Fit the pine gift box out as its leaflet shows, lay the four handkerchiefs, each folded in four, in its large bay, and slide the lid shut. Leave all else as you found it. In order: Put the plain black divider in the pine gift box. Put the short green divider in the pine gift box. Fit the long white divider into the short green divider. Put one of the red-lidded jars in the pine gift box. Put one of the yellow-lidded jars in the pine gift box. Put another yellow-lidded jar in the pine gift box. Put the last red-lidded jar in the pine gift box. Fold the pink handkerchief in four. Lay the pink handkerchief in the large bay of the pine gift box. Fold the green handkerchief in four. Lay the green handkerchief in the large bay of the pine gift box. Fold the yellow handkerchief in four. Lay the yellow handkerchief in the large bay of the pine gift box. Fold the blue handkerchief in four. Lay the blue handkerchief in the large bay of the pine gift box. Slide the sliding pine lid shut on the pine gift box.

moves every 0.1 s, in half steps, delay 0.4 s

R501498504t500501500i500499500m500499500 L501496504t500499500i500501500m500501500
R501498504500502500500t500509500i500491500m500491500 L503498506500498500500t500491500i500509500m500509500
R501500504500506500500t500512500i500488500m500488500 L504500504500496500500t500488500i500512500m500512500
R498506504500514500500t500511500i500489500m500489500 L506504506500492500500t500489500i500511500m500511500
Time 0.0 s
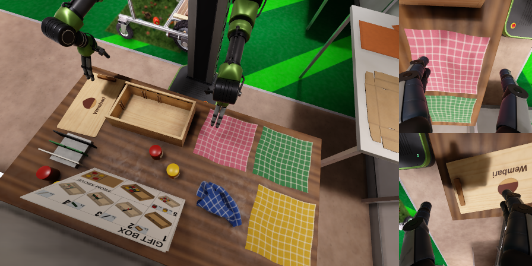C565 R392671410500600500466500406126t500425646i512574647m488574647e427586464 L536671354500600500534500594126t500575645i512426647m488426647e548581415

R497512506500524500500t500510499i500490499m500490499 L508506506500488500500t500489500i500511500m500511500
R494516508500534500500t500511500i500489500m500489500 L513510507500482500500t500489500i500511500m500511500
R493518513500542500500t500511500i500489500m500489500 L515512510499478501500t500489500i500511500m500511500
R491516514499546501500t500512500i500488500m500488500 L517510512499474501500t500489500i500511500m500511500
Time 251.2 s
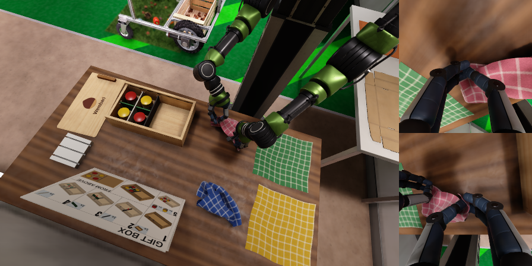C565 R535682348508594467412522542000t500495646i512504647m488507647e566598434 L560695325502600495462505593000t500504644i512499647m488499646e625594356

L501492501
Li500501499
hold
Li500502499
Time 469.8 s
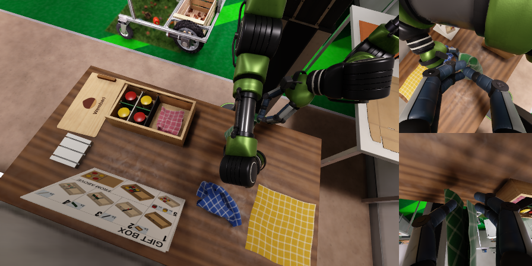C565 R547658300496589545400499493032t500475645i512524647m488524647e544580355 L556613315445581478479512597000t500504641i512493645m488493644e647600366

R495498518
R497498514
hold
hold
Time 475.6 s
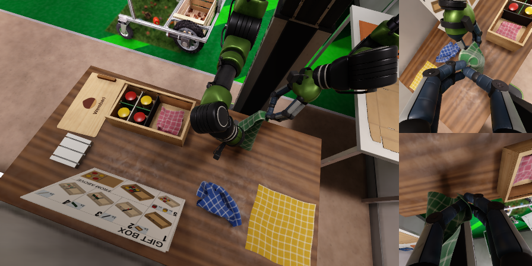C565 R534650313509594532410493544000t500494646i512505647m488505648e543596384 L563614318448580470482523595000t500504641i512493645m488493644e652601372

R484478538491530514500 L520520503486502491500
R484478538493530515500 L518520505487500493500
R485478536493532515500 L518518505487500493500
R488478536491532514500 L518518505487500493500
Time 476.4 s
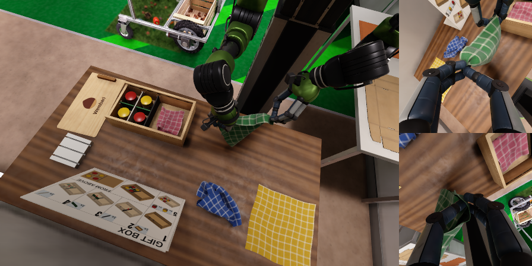C565 R528643324502598520434486574000t500494646i512505647m488505648e548601403 L569620318455579459486539591000t500504641i512493645m488493644e658601377

R502476534494530514500 L517522512488500490500
R502476534494530514500 L517522512489500488500
R503476535493532515500 L515522513490500490500
R503476535493532515500 L515522513490502490500i500511495
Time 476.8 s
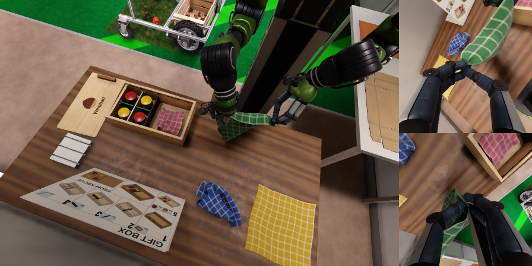C565 R527639330498599515450486585000t500494646i512505647m488505648e552601412 L572624319459579454489546588000t500504641i512493645m488493644e661601379

R502478534494528514500 L515522513490502490500
R501480530495524513500 L515520510490502490500
R499484523497518511500 L513516507493500493500
R502490514498514507500 L508510506494500497500i500512495
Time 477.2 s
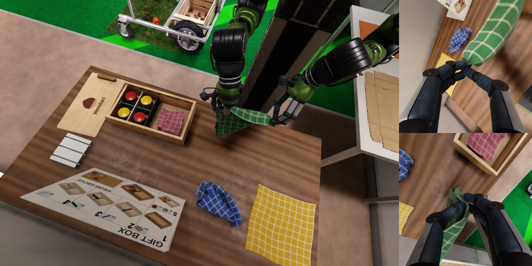C565 R527635335492599512467486593000t500494646i512505647m488505648e556601420 L574628321463578450492552585000t500504641i512493645m488493645e663601381

R501494510498508504500
hold
hold
Lt500488494
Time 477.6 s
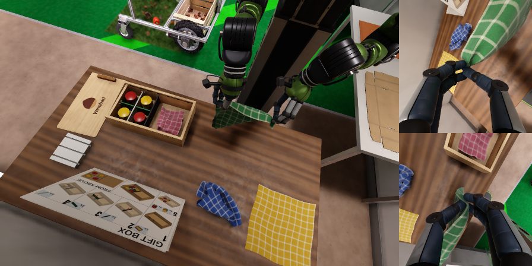C565 R527632339487599511481487597000t500494646i512505647m488505648e558600427 L576631322466577446496556583000t500504641i512493645m488497643e666601382

hold
Lm500508497
hold
hold
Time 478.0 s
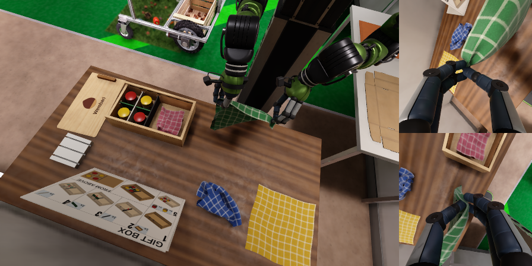C565 R528631340487599511484487598000t500494646i512505647m488505648e558600429 L576632322466576445496557582000t500504641i512493645m488497643e667601382

Li500513494m500508496
Lt500487494
hold
hold
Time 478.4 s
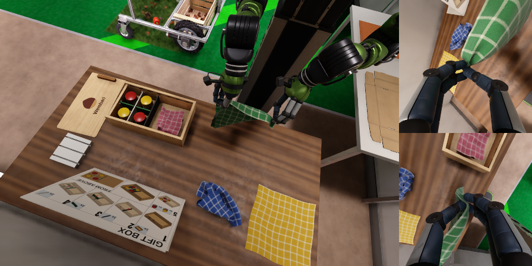C565 R528631340487599511484487598000t500494646i512505647m488505648e558600429 L576632322466576445496557582000t500504641i512493645m488498643e667601382

Lt500487493m500509496
hold
hold
Li500514494
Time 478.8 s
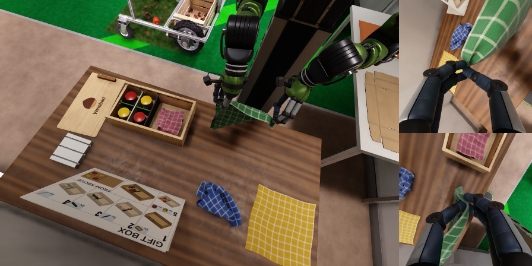C565 R528631340487599511484487598000t500494646i512505647m488505648e558600429 L576632322466576445496557582000t500504642i512493645m488498644e667601382

hold
hold
hold
hold
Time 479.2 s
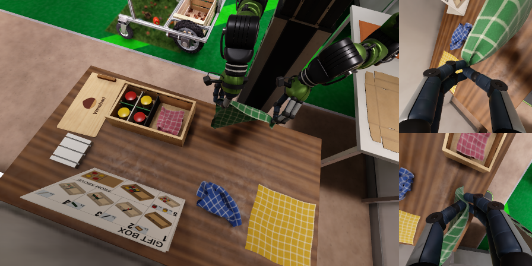C565 R528631340487599511484487598000t500494646i512505647m488505648e558600429 L576632322466576445496557582000t500504642i512493645m488498644e667601382

hold
hold
hold
hold
hold
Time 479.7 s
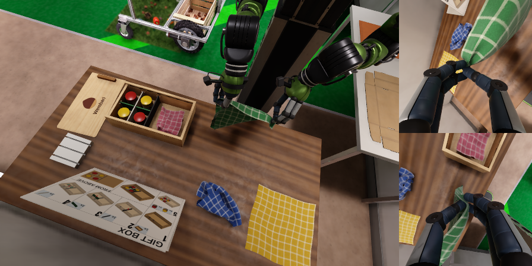C565 R528631340487599511484487598000t500494646i512505647m488505648e558600429 L576632322466576445496557582000t500504642i512493646m488498644e667601382

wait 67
L503500503
R503500500 L498500504
R507500499 L496500504
R507500499 L494500503
hold
hold
hold
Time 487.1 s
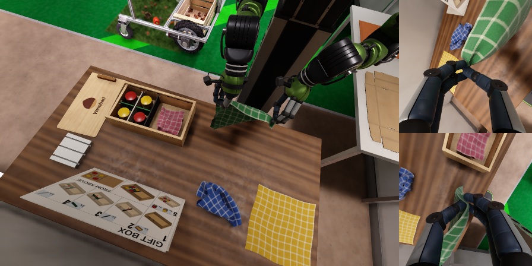C565 R528632340486598511484487598000t500494646i512505647m488505648e558600429 L576632323466576445496557582000t500504642i512493646m488498644e667601382

hold
hold
hold
hold
hold
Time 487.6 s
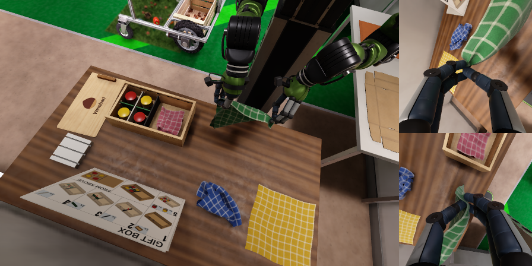C565 R528632339486598511483487598000t500494646i512505647m488505648e558600429 L575632323466576445496557582000t500504642i512493646m488498644e666601382

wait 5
R504494499 L501502501
R507488496 L501506499501500504500
R510478490501498501500 L502514493501502510500
R513468485 L500520489502502514500
R518458478503496503500 L502526484502504520500
R519452474504496502500 L499532482504504524500
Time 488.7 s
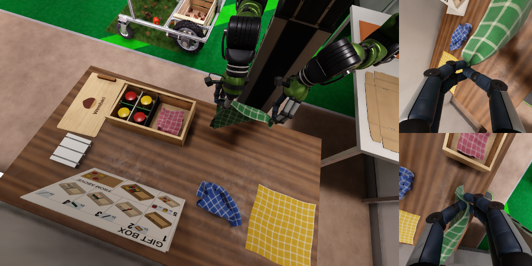C565 R529632339486598511483487598000t500494646i512505647m488505648e558600429 L575632323466576445496557582000t500504642i512493646m488498644e666601382

R522450471504496502500 L500534480505504526500
R525452471504496502500 L498534480505504526500
R526458472503494503500 L495530483506504527500
R526462472503494503500 L493528484509506527500
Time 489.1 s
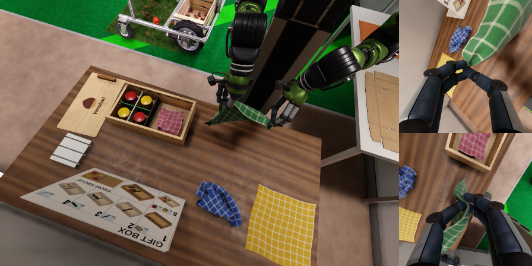C565 R530627337485598512482486597000t500494646i512505647m488505648e556601425 L575635321460575447493555583000t500504642i512493646m488498644e668600384

R526464472503494503500 L492524486511506526500
R526466472503494503500 L490524487511506526500
R528468474504492504500 L489522488512506527500
R528470474504492504500 L488520487512506527500
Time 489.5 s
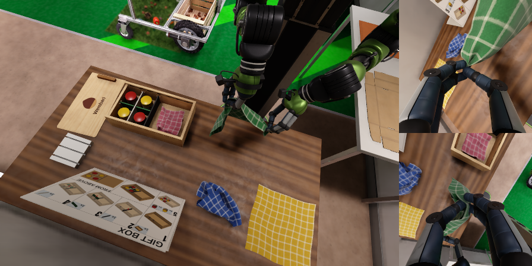C565 R534619332484598513480483597000t500494646i512505647m488505648e554601417 L574640318448570450487551585000t500504642i512493646m488498644e669600387

R527472477501492504500 L488518487515508524500
R526476478501494504500 L486516488516508523500
R526478478501494504500 L488516490518508522500
R525480479501494504500 L486516491519508520500t500487493
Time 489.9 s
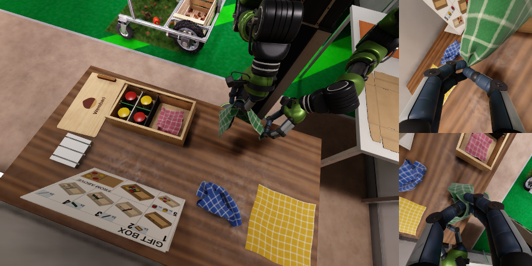C565 R538614327481597514477481595000t500494646i512505647m488505648e553601409 L572645315437564457483543589000t500504642i512493646m488498644e668600388

R525482479501494504500 L485514490521508519500
R523484481501494504500 L486512491521510516500
R522486482503494503500 L487510493518508516500
R519488485503494503500 L489510494517508515500
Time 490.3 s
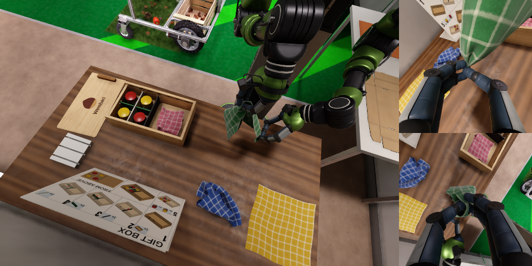C565 R542610323478596515473479594000t500494646i512505647m488505648e553601402 L569648313426558466482532593000t500504642i512493646m488498644e664601386

R514490489 L492508497514506512500
R510492493 L493504498510504507500
L497502500
R503496500
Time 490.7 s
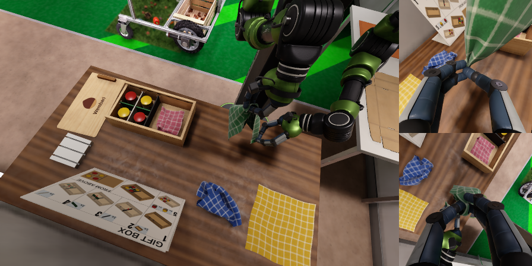C565 R546607319475596515470478593000t500494646i512505647m488505648e553600397 L567650312419554476484519597000t500503642i512493646m488498644e659601380

R501498501499498501500
hold
hold
R500498503500500500500
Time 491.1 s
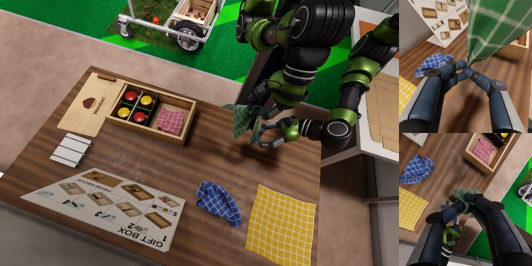C565 R548606317474595516469476592000t500494646i512505647m488505648e554599394 L565651311416551482486512598000t500503642i512493646m488498644e657601377

hold
hold
L500500503
hold
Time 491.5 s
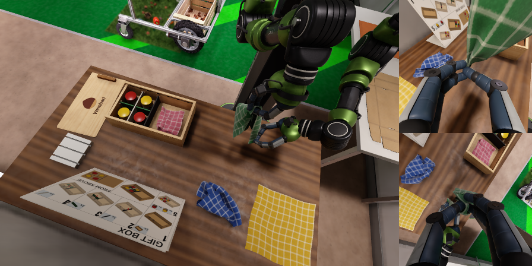C565 R548606317473595515468477592000t500494646i512505647m488505648e554599395 L565651311416551482486512598000t500503642i512493646m488498644e657601377

R501498501 L498500504
hold
hold
hold
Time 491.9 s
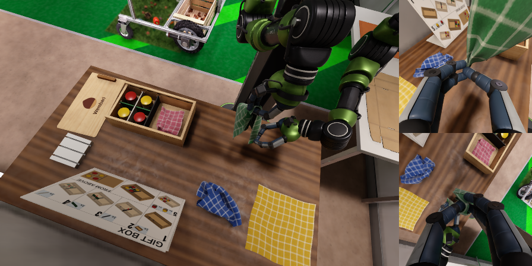C565 R548606317473595515469476592000t500494646i512505647m488505648e554599395 L565651311416551482486512598000t500503642i512493646m488498644e657601377

hold
hold
hold
Lt500496497i500505496m500500498
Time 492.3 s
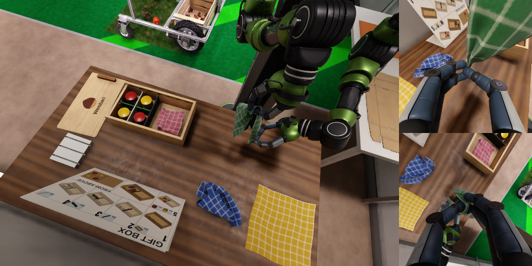C565 R548606317473595515469476592000t500494646i512505647m488505648e554599394 L565651311416551482486512598000t500503642i512493646m488498644e657601377

Lt500514502i500489500m500484502
Lt500526504i500479501m500479503
Lt500528504i500476502m500477503
Li500484501m500483501
Lt500507500
Li500498500m500495500
hold
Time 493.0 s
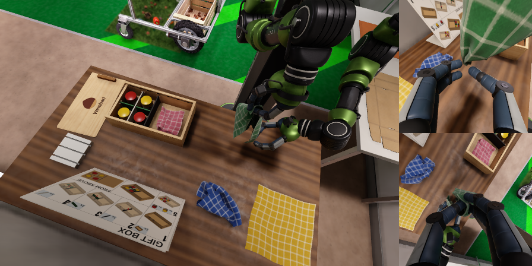C565 R548606317473595515469476592000t500494646i512505647m488505648e554599394 L565651311416551482486512598020t500520645i512481646m488483646e657601377

hold
hold
hold
hold
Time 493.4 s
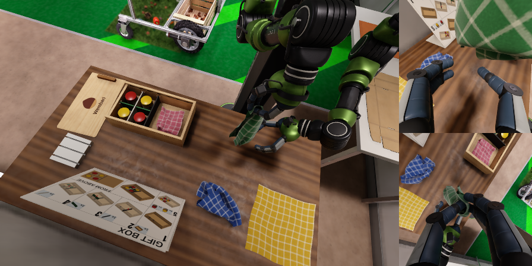C565 R548606317473595515469476592000t500494646i512505647m488505648e554599394 L565651311416551482486512598044t500531645i512470647m488471646e657601377

hold
hold
hold
hold
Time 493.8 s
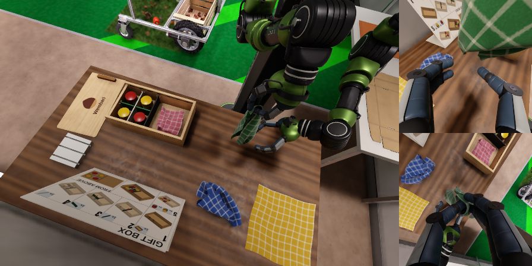C565 R548606317473595515469476592000t500494646i512505647m488505648e554599394 L565651311416551482486512598044t500531645i512470647m488470647e657601377

hold
hold
hold
hold
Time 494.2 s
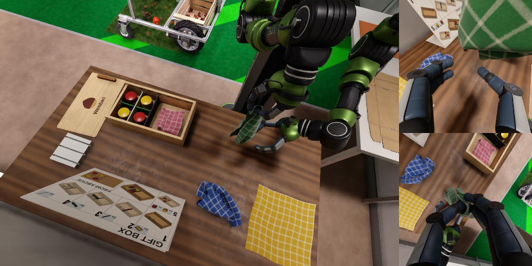C565 R548606317473595515469476592000t500494646i512505647m488505648e554599394 L565651311416551482486512598044t500531645i512470647m488470647e657601377

hold
hold
hold
hold
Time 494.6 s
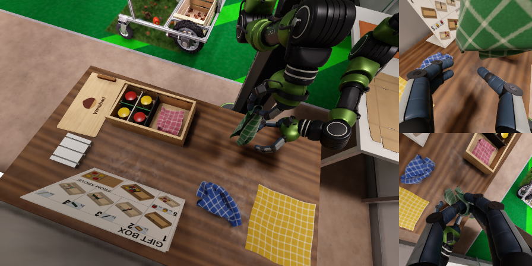C565 R548606317473595515469476592000t500494646i512505647m488505648e554599394 L565651311416551482486512598044t500531645i512470647m488470647e657601377

hold
hold
hold
hold
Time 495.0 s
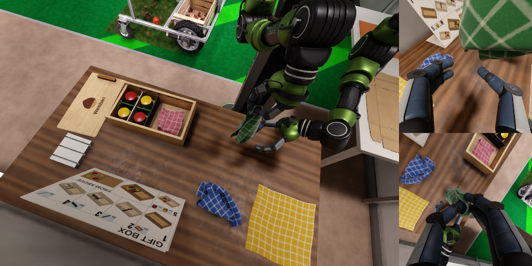C565 R548606317473595515469476592000t500494646i512505647m488505648e554599394 L565651311416551482486512598044t500531645i512470647m488470647e657601377

hold
hold
hold
hold
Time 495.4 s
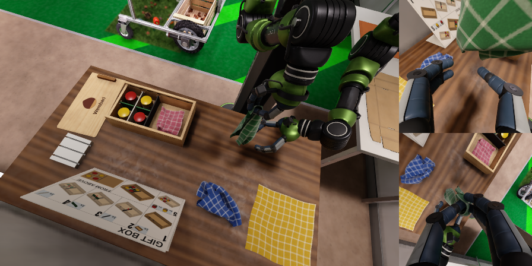C565 R548606317473595515469476592000t500494646i512505647m488505648e554599394 L565651311416551482486512598044t500531645i512470647m488470647e657601377

hold
hold
hold
hold
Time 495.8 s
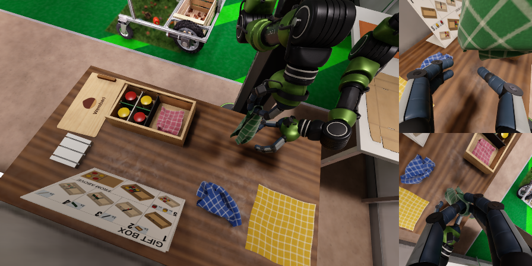C565 R548606317473595515469476592000t500494646i512505647m488505648e554599394 L565651311416551482486512598044t500531645i512470647m488470647e657601377

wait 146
L501498499501498499500t500497500i500503500m500503500
R500500503499498501500 L504496493504498496500t500495500i500505500m500505500
R501500504497494503500 L509494486509494492500
R500502506497492503500 L512494478514492489500t500495499i500504499m500504499
R500504506496490504500 L515494472520488484500t500499500i500501500m500501500
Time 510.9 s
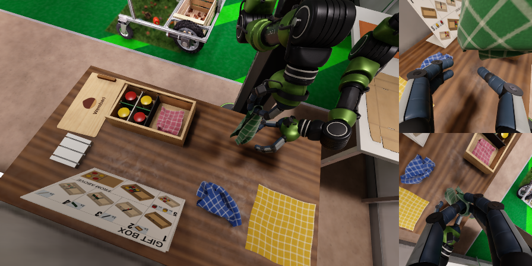C565 R548606317473595515469476592000t500494646i512505647m488505648e554599394 L565651311416551482486512598044t500531645i512470647m488470647e657601377

R500506506497488506500 L516492465525484479500
R500506506496486507500 L516490462525482477500
R500506506494486506500 L514490462526482475500
R498506507494486506500 L507492463526484475500
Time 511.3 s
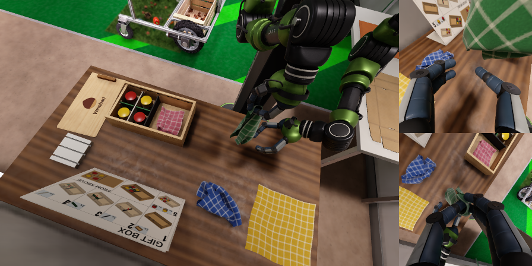C565 R548606317472595514467477591000t500494646i512505647m488505648e554600395 L566651309418555482484508598035t500526645i512475646m488475646e656601376

R498506507493486504500 L501492466526482475500
R498506507493486504500 L494492470523480475500
R500504506493486504500 L489492474522480474500
R500506506490486504500 L484492477519480474500
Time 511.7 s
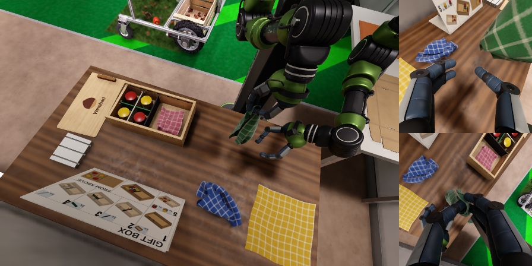C565 R548607317468594509461478589000t500494646i512505647m488505648e554600399 L569650303427567483475497597034t500526645i512475647m488475646e654601371

R500504506490486504500 L481494477519478474500
R500506506490486504500 L476494478519478474500
R500506506490486504500 L474494478519478474500
R500508506490486504500 L474494478520478472500
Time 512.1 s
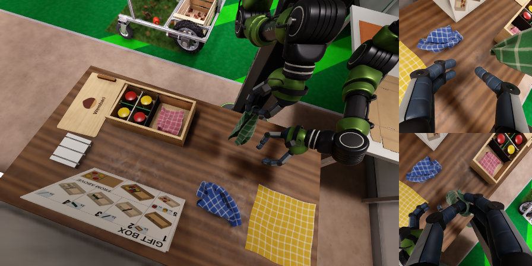C565 R547609318465594503454480587000t500494646i512505647m488505648e554601403 L569649297440579486464488592034t500526645i512475647m488475647e650600364

R500506506490486504500 L474494478519478474500
R500506506491486503500 L472494480519478474500
R501506507491486503500 L472494482519478474500
R500506506490486504500 L469494485519478474500
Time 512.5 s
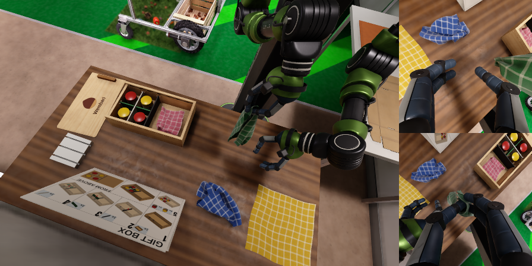C565 R547610318463593495448484584000t500494646i512505647m488505648e554601408 L565649293454588489450485585034t500526645i512475647m488475647e645599358

R498508507490486504500 L469494488520478475500
R500508506489486503500 L465496492520478475500
R500508506487488501500 L462496495520476475500
R500508506487488501500 L458496499520476475500
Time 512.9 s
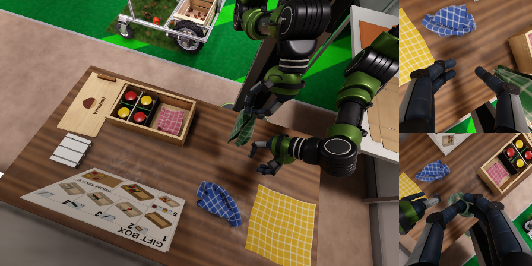C565 R547611318462592487441487580000t500494646i512505647m488505648e553601414 L561648290470595495438484577034t500526645i512475647m488475647e638596350

R501508507487486501500 L456496503519476476500
R501508507490486501500 L457496505519476476500
R501506507490486501500 L456498506520476478500
R500506506490486501500 L456498506520476478500
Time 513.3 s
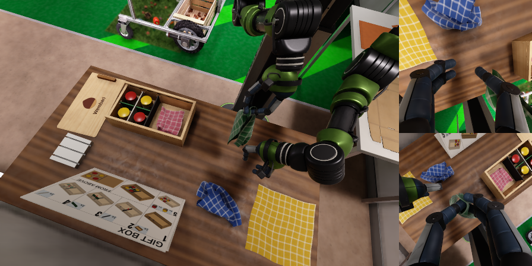C565 R547612319462590479435491576000t500494646i512505647m488505648e553601420 L556648288484599504426486566034t500526645i512475647m488475647e630591343

R500508506487486501500 L456498506520476478500
R500508506489488503500 L462498506518478478500
R500506506490490501500 L467496506515480481500
R501504504493492501500 L476496506512486486500
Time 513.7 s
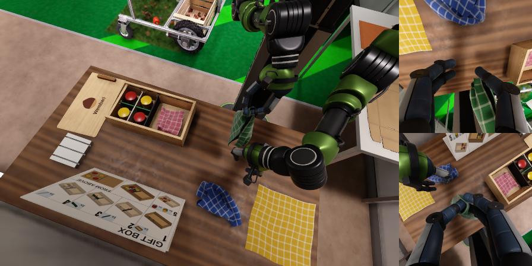C565 R547614319463588470430495571000t500494646i512505647m488505648e553600427 L548648289497599514416490553034t500526645i512475647m488475647e622585336

L484498504507490490500
R503502503 L493498501
L499498501501498499500
hold
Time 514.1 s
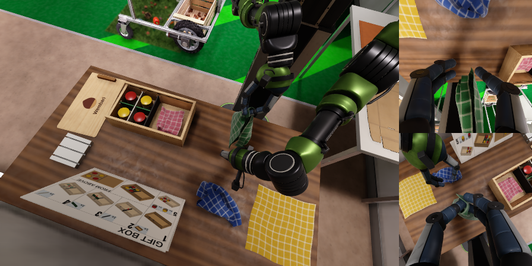C565 R546615320465586462425498566000t500494646i512505647m488505648e553599433 L542648290507596525409496541034t500526645i512475647m488475647e612576329

hold
hold
hold
hold
